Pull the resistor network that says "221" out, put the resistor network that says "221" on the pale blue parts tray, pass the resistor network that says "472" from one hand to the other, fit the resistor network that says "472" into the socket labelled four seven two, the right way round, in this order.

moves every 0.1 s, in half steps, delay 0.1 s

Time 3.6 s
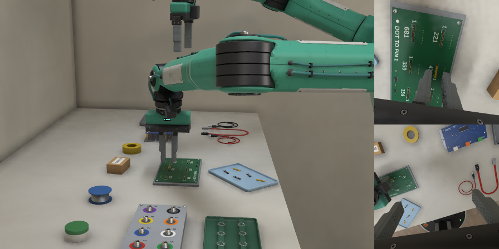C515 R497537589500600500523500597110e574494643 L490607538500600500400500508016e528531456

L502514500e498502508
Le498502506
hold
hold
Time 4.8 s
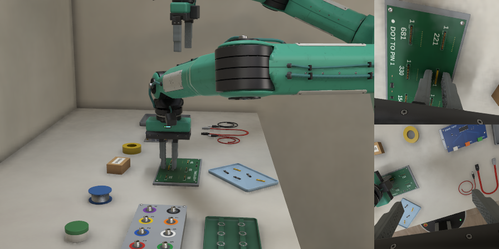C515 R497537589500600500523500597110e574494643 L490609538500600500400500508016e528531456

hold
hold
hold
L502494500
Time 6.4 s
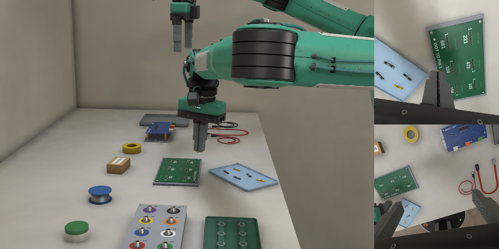C515 R497537589500600500523500597110e574495643 L514595529495600504416494553001e535523437

L595504467502552506500
L589506470502550506500
L577508472502544504500
L555512481502530502500
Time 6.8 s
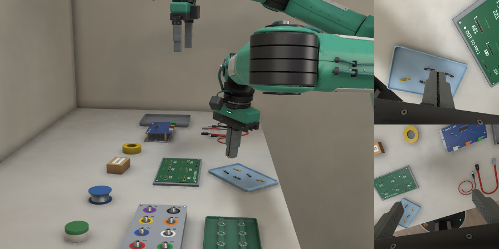C515 R497537589500600500523500597110e573495643 L533596522493599509441489580001e540525426

L530518491502516500500
L512518497
hold
L502500502
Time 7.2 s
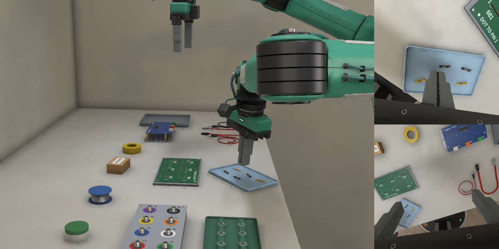C515 R497537589500600500523500597110e573495643 L536600521494599510446488584001e541527424

hold
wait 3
L500498502
hold
L502500502
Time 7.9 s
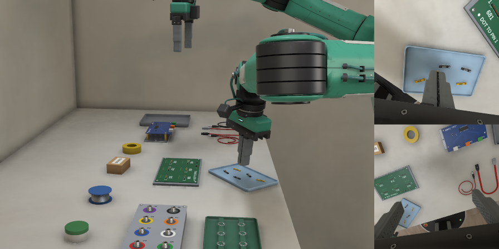C515 R497537589500600500523500597110e573495643 L536600521494599510446488584001e541527424

hold
hold
L506510492
L509524480498500502500
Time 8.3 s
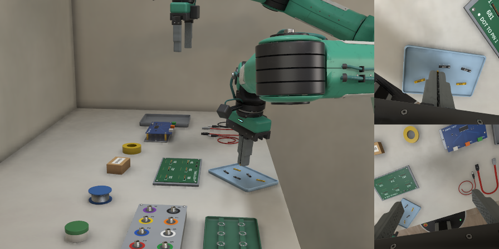C515 R497537589500600500523500597110e573495643 L537602520494599510446488584001e542527424

L509530476
L509528478498498502500e509512484
L507524486e504506494
L504518494
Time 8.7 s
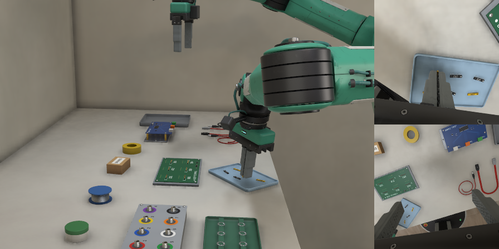C515 R497537589500600500523500597110e573495643 L538607516493599509446489583001e544530421

L502512498
L502508500
L502504500
hold
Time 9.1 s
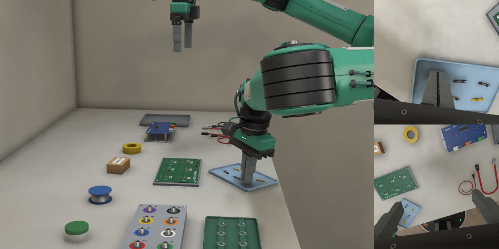C515 R497537589500600500523500597110e573495643 L538609515493599509446489583001e543531421

hold
hold
L502496502500500500527
hold
hold
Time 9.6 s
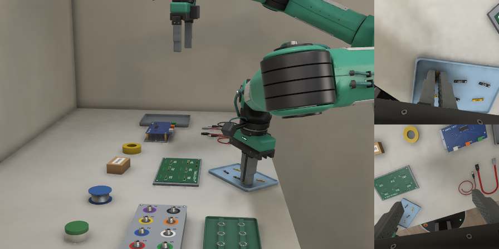C515 R497537589500600500523500597110e573495643 L538609515493599509446489583028e544531421

hold
L502492500
L502482500
L502468502
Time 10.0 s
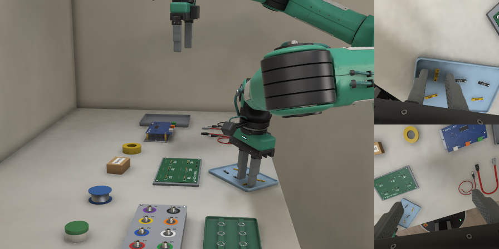C515 R497537589500600500523500597110e573495643 L538607515493599509446489583028e544530420

L500458504
L491458518498506500500
L476470543494512496500
L463484562490516494500
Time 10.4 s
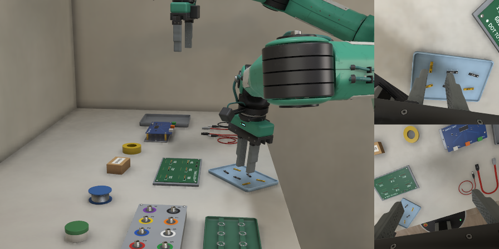C515 R497537589500600501523499597110e573495643 L534600521495600506450492586028e541526425

L457494568488518495500e450486592
L461500566490518494500e458490584
L468506554492516496500
L480512535496510498500
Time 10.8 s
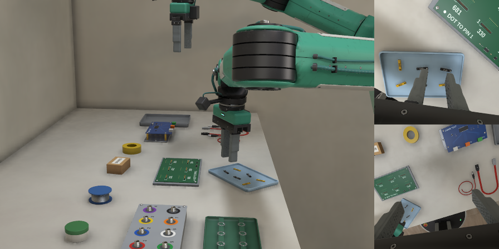C515 R497537589500600500523500597110e573495643 L526600533499600500461500592028e532524442

L493520516
L500518504500502500500
hold
hold
